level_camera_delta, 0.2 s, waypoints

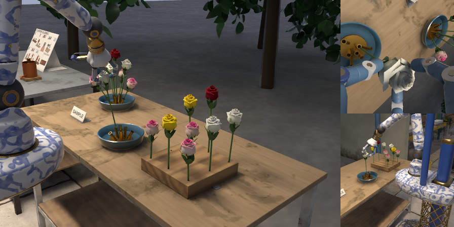R -266 371 1404, 1 84 55, 35 -52 78, 45, tips 0 -31 146, 26 15 146, -27 15 146. Base. Camera 611, 1 35 94, 100 -2 0

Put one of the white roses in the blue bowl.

R500503500500500500485t500502499i496500499m506497498 B500500500
